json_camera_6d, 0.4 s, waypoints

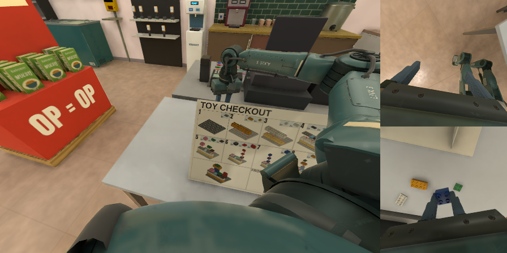R 144 -95 604, -1 72 70, -98 13 -14, 30. L -462 230 130, 0 71 70, 88 -33 34, 110. Base. Head -29 45. Camera 501, 0 -71 -70
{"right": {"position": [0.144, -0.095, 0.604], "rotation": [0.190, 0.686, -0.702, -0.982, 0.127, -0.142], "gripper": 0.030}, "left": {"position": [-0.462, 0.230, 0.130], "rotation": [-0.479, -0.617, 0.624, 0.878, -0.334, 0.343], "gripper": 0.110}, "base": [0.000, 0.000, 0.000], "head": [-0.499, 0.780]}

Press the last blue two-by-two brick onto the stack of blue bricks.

{"right": {"position": [0.144, -0.095, 0.604], "rotation": [0.190, 0.686, -0.703, -0.982, 0.128, -0.141], "gripper": 0.000}, "left": {"position": [-0.462, 0.229, 0.130], "rotation": [-0.479, -0.619, 0.623, 0.878, -0.335, 0.343], "gripper": 0.110}, "base": [0.009, 0.005, -0.085], "head": [-0.497, 0.779]}
